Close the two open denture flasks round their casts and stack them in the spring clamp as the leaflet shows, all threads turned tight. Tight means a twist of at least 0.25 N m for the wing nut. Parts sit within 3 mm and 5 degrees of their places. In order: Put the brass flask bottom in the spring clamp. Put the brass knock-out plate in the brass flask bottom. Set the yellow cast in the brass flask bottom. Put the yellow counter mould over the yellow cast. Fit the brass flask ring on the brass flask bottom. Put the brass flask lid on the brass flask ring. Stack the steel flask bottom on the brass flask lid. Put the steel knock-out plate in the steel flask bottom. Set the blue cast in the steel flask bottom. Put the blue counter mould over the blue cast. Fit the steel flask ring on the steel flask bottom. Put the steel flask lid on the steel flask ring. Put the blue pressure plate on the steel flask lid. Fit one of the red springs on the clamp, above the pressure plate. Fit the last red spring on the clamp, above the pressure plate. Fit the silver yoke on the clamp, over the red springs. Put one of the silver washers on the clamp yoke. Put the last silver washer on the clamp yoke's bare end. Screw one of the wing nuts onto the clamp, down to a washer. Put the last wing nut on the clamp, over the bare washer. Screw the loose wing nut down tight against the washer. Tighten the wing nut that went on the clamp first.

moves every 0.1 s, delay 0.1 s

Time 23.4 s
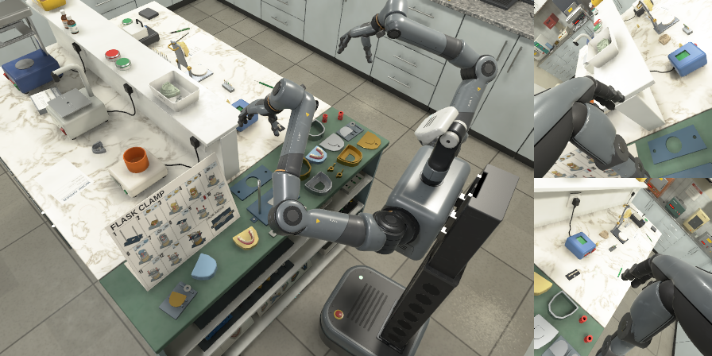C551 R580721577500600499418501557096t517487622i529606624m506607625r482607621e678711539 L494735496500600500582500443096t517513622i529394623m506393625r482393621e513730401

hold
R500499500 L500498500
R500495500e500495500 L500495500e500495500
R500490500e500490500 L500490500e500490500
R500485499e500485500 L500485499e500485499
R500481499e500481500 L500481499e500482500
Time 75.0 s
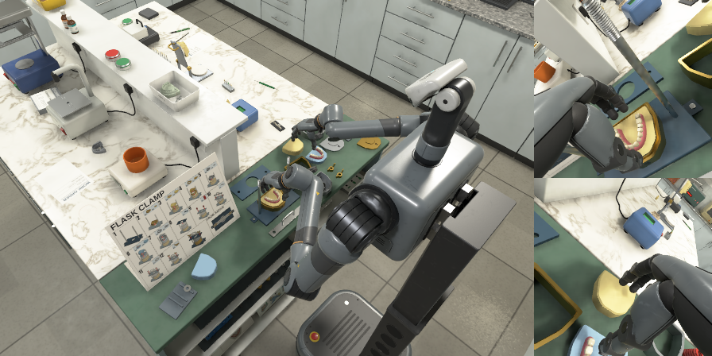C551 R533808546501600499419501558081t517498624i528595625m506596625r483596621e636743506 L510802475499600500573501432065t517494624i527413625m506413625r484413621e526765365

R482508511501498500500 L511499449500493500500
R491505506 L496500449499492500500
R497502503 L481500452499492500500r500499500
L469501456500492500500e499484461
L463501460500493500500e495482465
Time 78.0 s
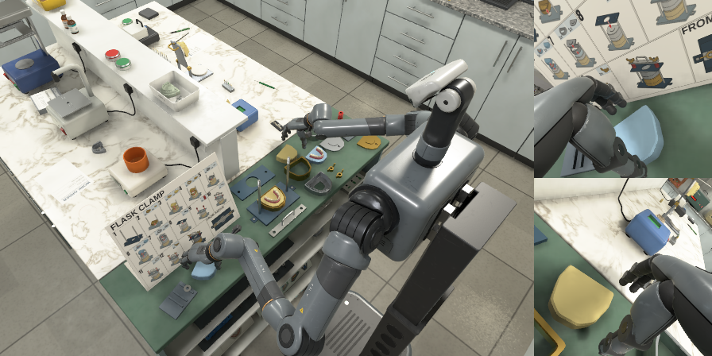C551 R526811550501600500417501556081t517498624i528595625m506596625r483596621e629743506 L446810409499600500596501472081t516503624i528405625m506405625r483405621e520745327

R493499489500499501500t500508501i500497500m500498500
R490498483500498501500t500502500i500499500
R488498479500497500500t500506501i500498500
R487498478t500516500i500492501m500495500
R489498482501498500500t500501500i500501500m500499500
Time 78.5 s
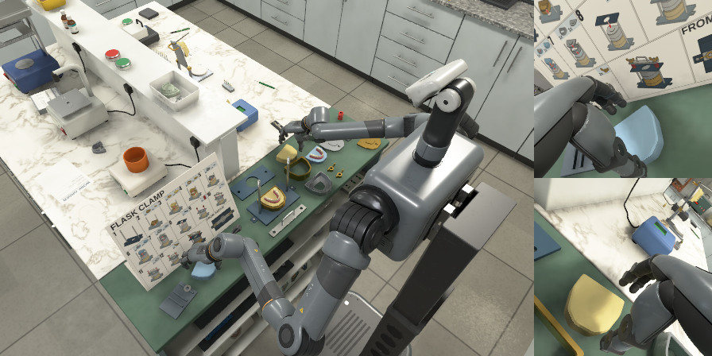C551 R521811542500600500416500554075t517503624i528594625m506594625r483594621e627745504 L446810409499600500596501472081t516503624i528405625m506405625r483405621e520745327

R493500489t500507500i500496500m500497500
R497500495t500489499i500503499m500502500
hold
Ri500503499
hold
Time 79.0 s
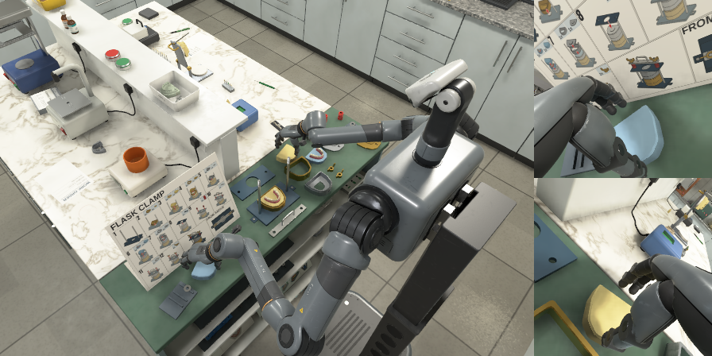C551 R519810538500600501415500553074t517502624i528592625m506593625r483594621e626746503 L446810409499600500596501472081t516503624i528405625m506405625r483405621e520745327

R500501500
R500504500
R500505500
R501506500499500501500
R501506500
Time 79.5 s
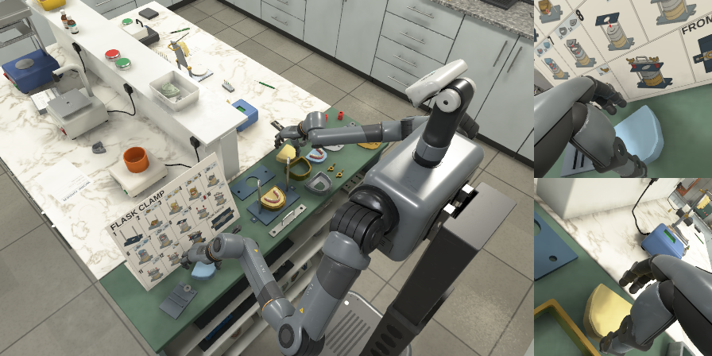C551 R519812538500600501415500553077t517500624i528593624m506593625r483594621e626747503 L446810409499600500596501472081t516503624i528405625m506405625r483405621e520745327

R501506500500500500500
R500505500
R500505500
R500506500
R500506500t500498500
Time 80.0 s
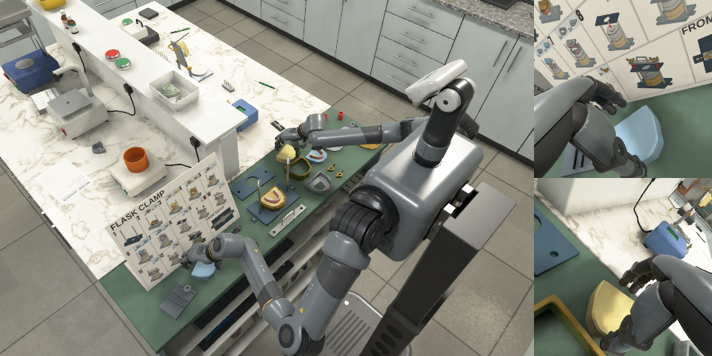C551 R519815538500600500415500553076t517501624i528593624m506593625r483594621e625747502 L446810409499600500596501472081t516503624i528405625m506405625r483405621e520745327

R500505499
R500505500
R501506500
Rt500498499
hold
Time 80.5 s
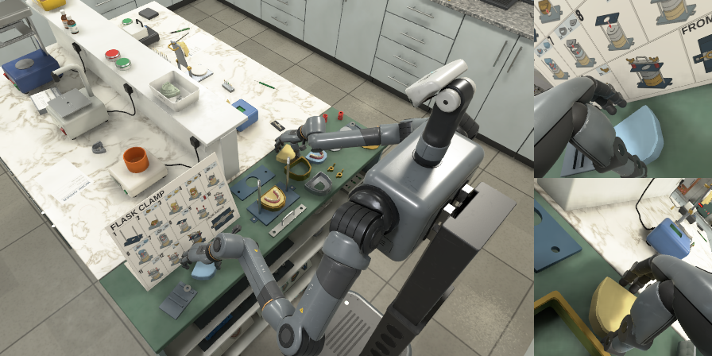C551 R519818538500600500415500553077t517500624i528593624m506593625r483594621e625748501 L446810409499600500596501472081t516503624i528405625m506405625r483405621e520745327

hold
hold
Rt500503500i500497500m500498500r500498500
Rt500506500i499494500m500495500r501492500
Rt500507500i499494500r500495500
Rt500507500i499494500m500495500r500495500
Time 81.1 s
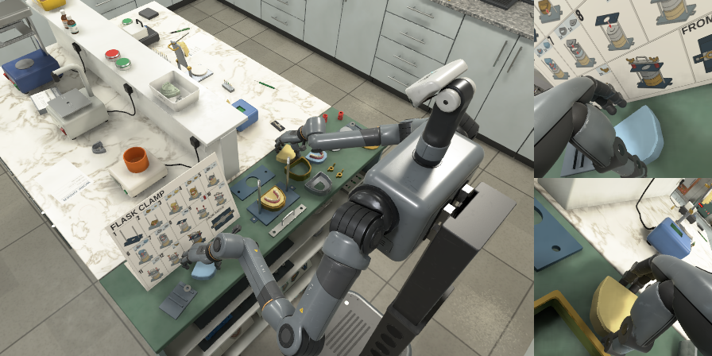C551 R519818538500600500415500553070t517503623i527589624m506590625r484589621e625748501 L446810409499600500596501472081t516503624i528405625m506405625r483405621e520745327

Rt500501500i500499500m500495500r500500501
Rt500506501i500496501m500499500r500499500
Rt501517500i499491500m500497499r500498500
Rt501527498i499486500m500495499
Rt502529497i499485499m500493499r500496500
Ri499485499
Ri499484499m500492499
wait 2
R499487499
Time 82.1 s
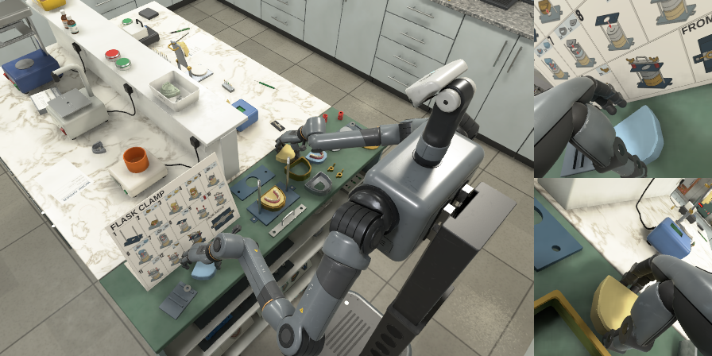C551 R519818538500600500415500553066t516506623i527588625m506588624r484588621e625748501 L446810409499600500596501472081t516503624i528405625m506405625r483405621e520745327

R498473496
R492464488500501500500
R486463477500502500500e496496504
R478467468500503500500e488499500
R473473464500503500500
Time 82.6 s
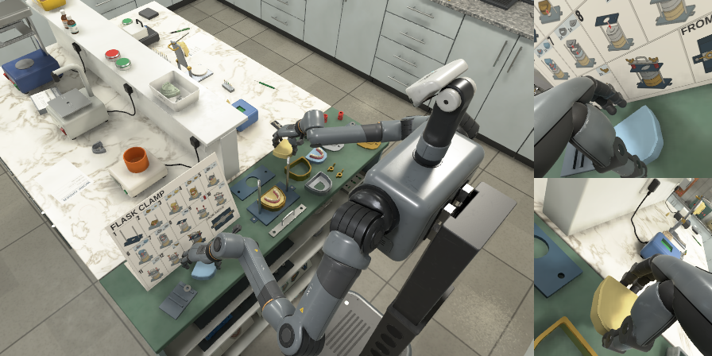C551 R514801530499600500417499555066t516506623i527588625m506588624r484588621e624746503 L446810409499600500596501472081t516503624i528405625m506405625r483405621e520745327

R468482462500503500500
R466488462500503500500
R465495462500503499500
R465498461500503500500
R469500458500504500500e467503482
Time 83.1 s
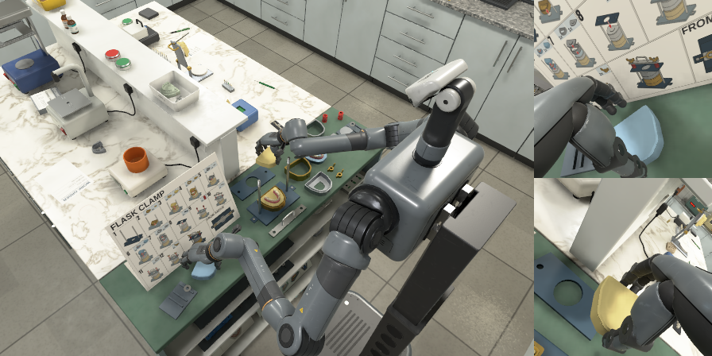C551 R495796509499600500420499560066t516506624i527588625m506588624r484588621e607749496 L446810409499600500596501472081t516503624i528405625m506405625r483405621e520745327

R477502455500504500500e473503481
R493503453500504500500e489508482
R511506453500504501500e505514483
R525508459500503501500e518516486
R531507465500502500500e523515489
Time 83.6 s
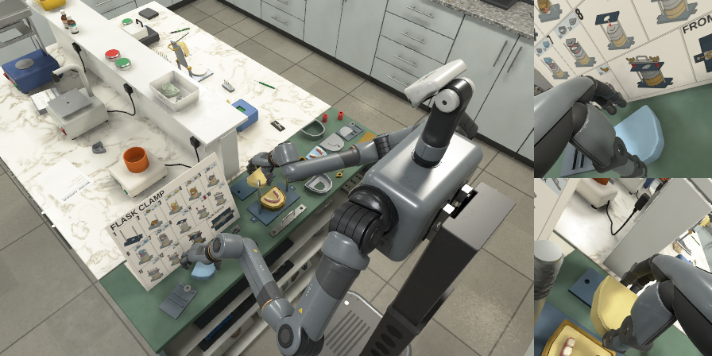C551 R495798485499600500425499566066t516506623i527588625m506588624r484588621e604755487 L446810409499600500596501472081t516503624i528405625m506405625r483405621e520745327

R528506473500502500500e521512491 L501499500
R521505481500502500500e515508494
R511503490
hold
hold
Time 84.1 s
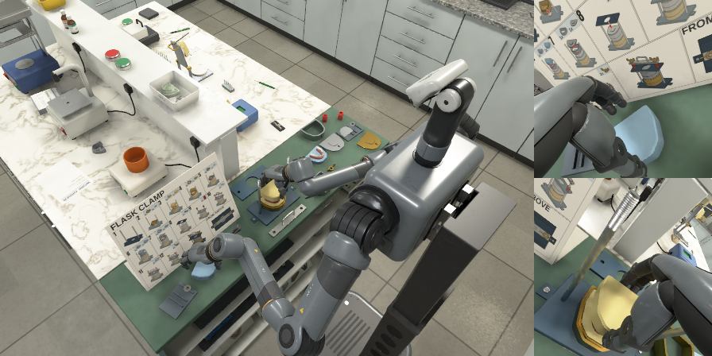C551 R504800476498600501426498568066t516506624i527588625m506588624r484588621e611758484 L446810409499600500596501472081t516503624i528405625m506405625r483405621e520745327

R500500500
hold
R500502500500500499500
R500504500
R500505500
R500506500
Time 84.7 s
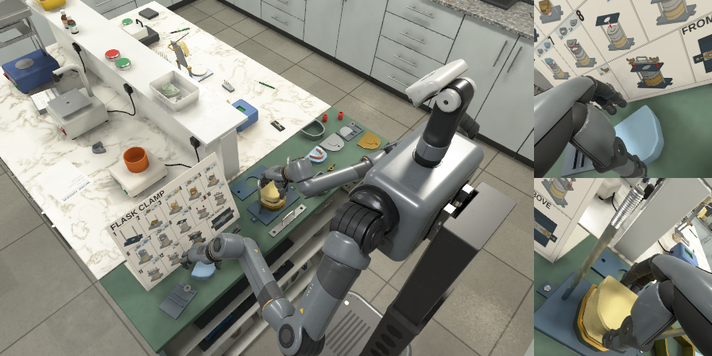C551 R504801476500600500426499568066t516506623i527588625m506588624r484588621e611758483 L446810409499600500596501472081t516503624i528405625m506405625r483405621e520745327

R500506500499501500500
R501505500
R501504500500500500500
R500505500
R500505500
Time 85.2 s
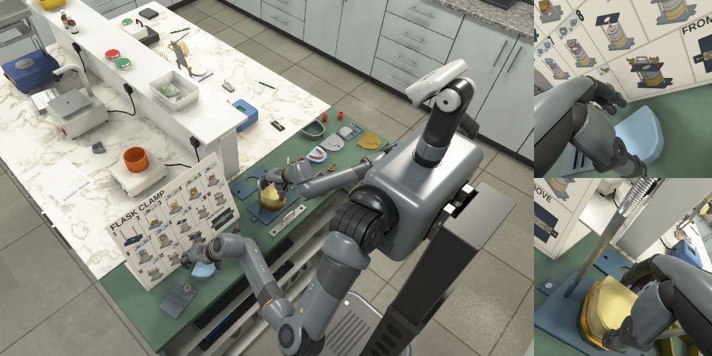C551 R504804476500600500427500568066t516506623i527588625m506588624r484588621e611759483 L446810409499600500596501472081t516503624i528405625m506405625r483405621e520745327

R500504500
R500504500
R500505500t504527497
R501505500
R501505500
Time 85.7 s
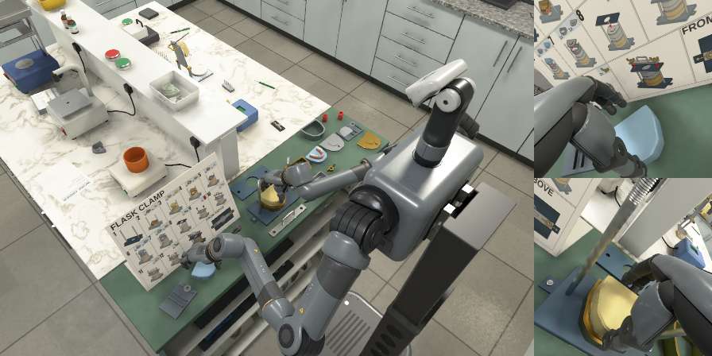C551 R504807476500600500427500568066t517506624i527588625m506588624r484588621e611759482 L446810409499600500596501472081t516503624i528405625m506405625r483405621e520745327

R500504501
hold
hold
R500503500t501527497m500493500
hold
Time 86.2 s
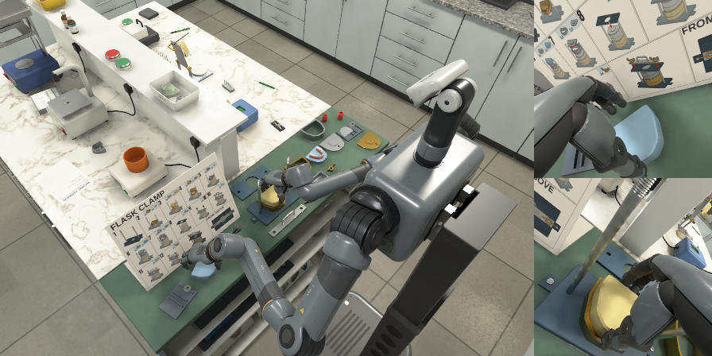C551 R504808476499600500427500568066t518506623i527588625m506588624r484588621e611759482 L446810409499600500596501472081t516503624i528405625m506405625r483405621e520745327

R501504500t501521499i499488500m500495500r500497500
Rt501507500i500496500m500498500r500499500
Rt500499500i500501500m500501500r500501500
Rt500499500i500501500m500501500
R501504500t500498500i500502500m500502500r500502500
Rt500498500i500502500m500502500r500503500
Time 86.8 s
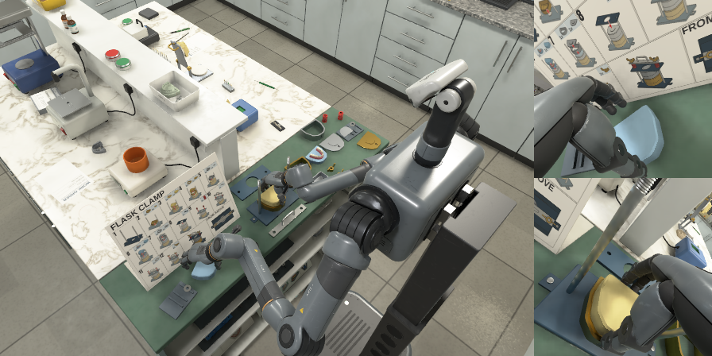C551 R504809476500600500427500568070t517503623i527590625m506590625r484589621e611759482 L446810409499600500596501472081t516503624i528405625m506405625r483405621e520745327

R500499500t500494500i501505500m500506500r499506500
R500487500t500496500m500504500r500504500
R500473500t500499500i500502500m500502500r500501500
R500461500t500496500i500505500m500505500r500505500e496495507
R501456502500501500500t500492500i501506501m500508500r499509500e495494508
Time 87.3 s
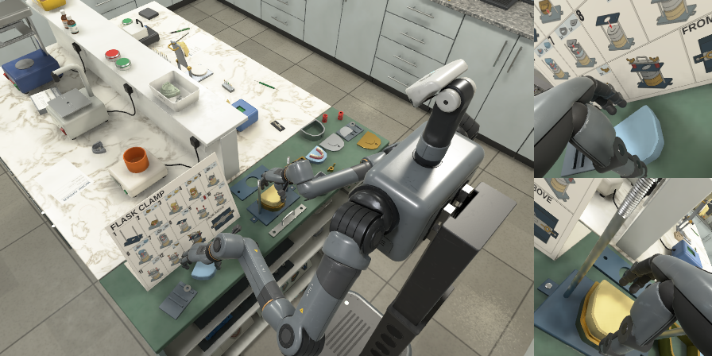C551 R504799476499600500427500568080t517499623i528595625m506595625r483594621e610758483 L446810409499600500596501472081t516503624i528405625m506405625r483405621e520745327

R508459512500502500500m500508500e501495510
R517466525500502499500i500504500
R524479535500502499500
R528490541500502500500
R529497544500502500500
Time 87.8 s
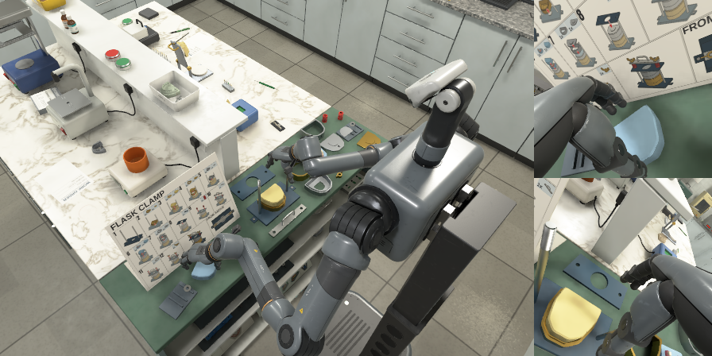C551 R513784490500600500429500571095t517491623i529602625m506602625r482603621e619756490 L446810409499600500596501472081t516503624i528405625m506405625r483405621e520745327

R529500543500502500500e532492515
R528503543501502499500
R528508542501503499500
R524520536500503500500
R519533528500502500500
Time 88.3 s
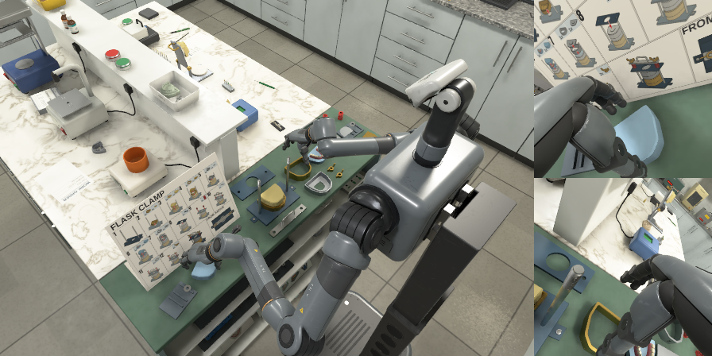C551 R528789512500600500432500574095t517491623i529602625m506603625r482603621e635753495 L446810409499600500596501472081t516503624i528405625m506405625r483405621e520745327

R512542516500502500500
R505544506
R501538500501501500500e500505493
R500528499501501500500
R500515499
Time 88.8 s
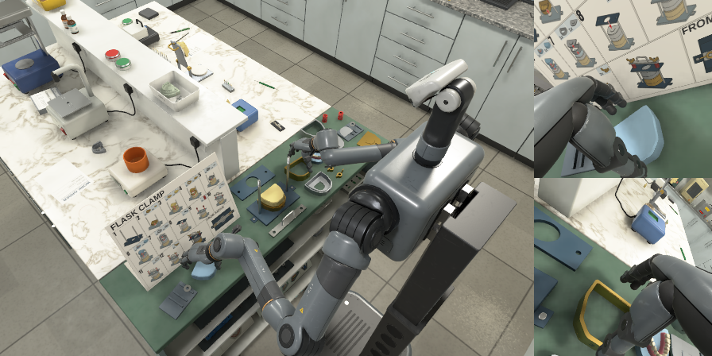C551 R531809516500600500434500575095t517491623i529602625m506603625r482603621e638755492 L446810409499600500596501472081t516503624i528405625m506405625r483405621e520745327

hold
R500501500
R500500500
R500501500
R499506499500502500500
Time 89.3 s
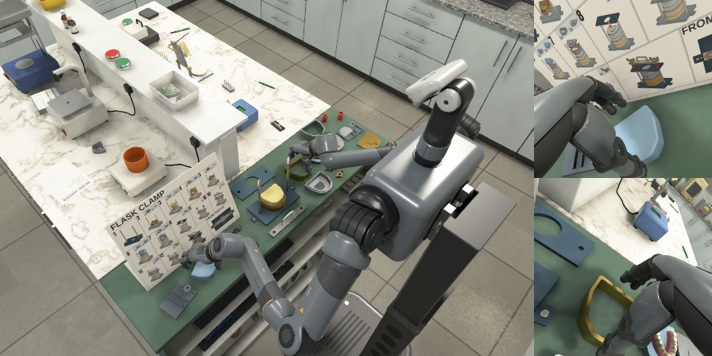C551 R531810516500600500434500575095t517491623i529602625m506603625r482603621e638755491 L446810409499600500596501472081t516503624i528405625m506405625r483405621e520745327

R499512499500503501500
R499514499
R500513500
R500507500
hold
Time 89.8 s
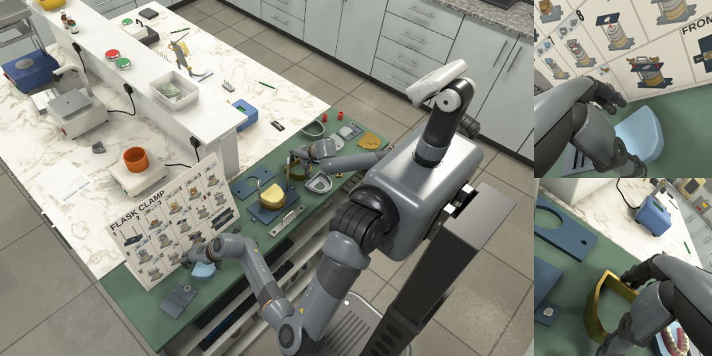C551 R530816516499600500436499577095t517491623i529602625m506603625r482603621e637757489 L446810409499600500596501472081t516503624i528405625m506405625r483405621e520745327

R500500500
Rt500505501i500498500m500497500r500498500
Rt500507501i499493500m500492500r501492500
Ri499490499m500489500r501489500
Rt499500500i500504499m500495500r500495500
Rt499500500i501506499m500499500r500501500
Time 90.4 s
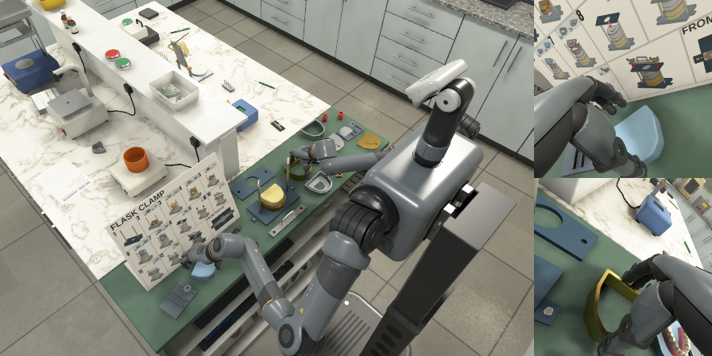C551 R530816516499600500436499577084t517494623i528595625m506595625r483594621e637757489 L446810409499600500596501472081t516503624i528405625m506405625r483405621e520745327

Rt500511502i500498501m500499500r500499500
Rt501522502i499487501m500496500r500498500
Rt501529502i499484502m500493500r500497500
Rt501526501m500491500r500496500
Ri499488501r500495500
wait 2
R500487500r500495501
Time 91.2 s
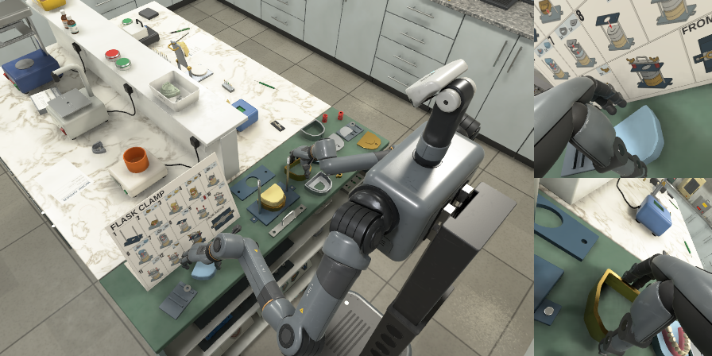C551 R530816516499600500436499577080t517498624i528595625m506595625r483595621e637757489 L446810409499600500596501472081t516503624i528405625m506405625r483405621e520745327

R498474501
R489463504500499500500
R481458506e483492515
R474456506500498500500e476490517
R470459503500497500500
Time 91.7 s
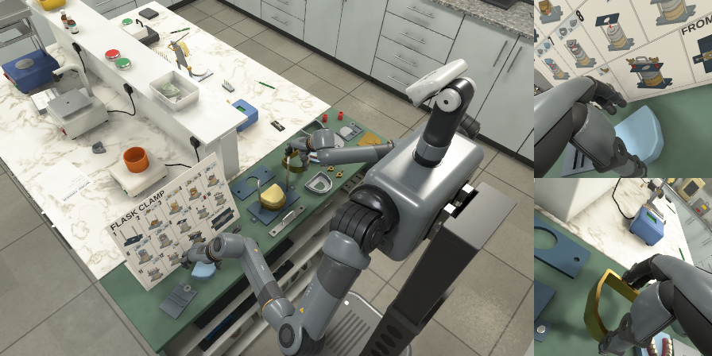C551 R525801518500600500436500576080t517499624i528595625m506595625r483595621e631754494 L446810409499600500596501472081t516503624i528405625m506405625r483405621e520745327

R465466495500497500500
R462473484500498500500
R462483474501498500500
R463491467501497500500
R467497462500497500500e469499490
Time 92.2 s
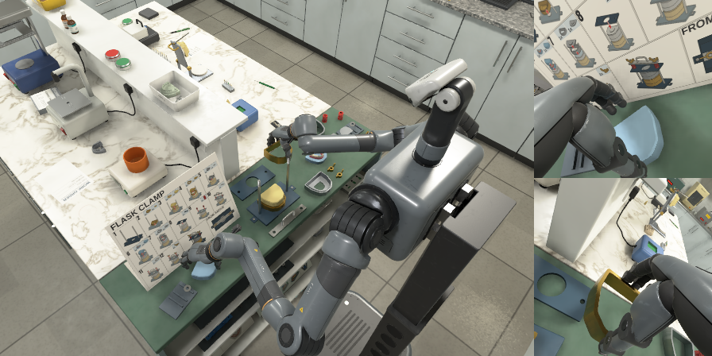C551 R506787511500600501432500573080t517499624i528595625m506595625r483595621e611752494 L446810409499600500596501472081t516503624i528405625m506405625r483405621e520745327

R473501458500497501500e474500488
R485507455500497501500e485505486
R498511454500497501500
R510514457
R518515462500498500500
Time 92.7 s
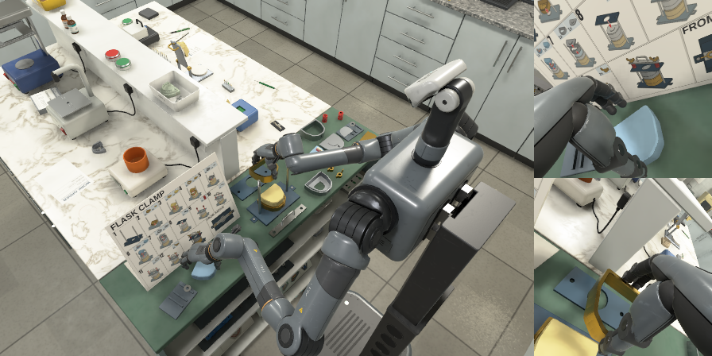C551 R497791488499600501428499569080t517499624i528595625m506595625r483595621e605755487 L446810409499600500596501472081t516503624i528405625m506405625r483405621e520745327

R518513471500498500500
R513509479
R507504489500499500500
R502501496
hold
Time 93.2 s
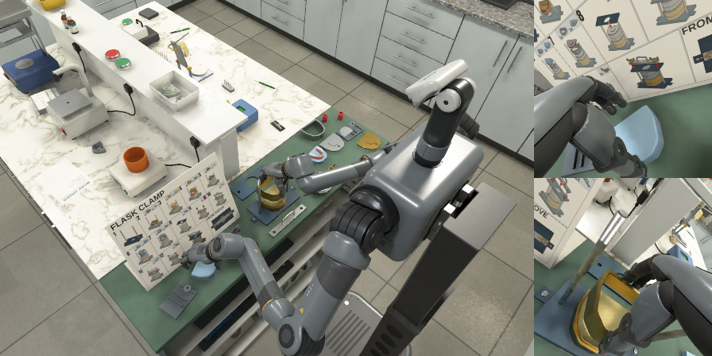C551 R504796476499600501426499568080t517499624i528595625m506595625r483595621e610759483 L446810409499600500596501472081t516503624i528405625m506405625r483405621e520745327

hold
hold
R501500499
R501502499
R501504499500500499500
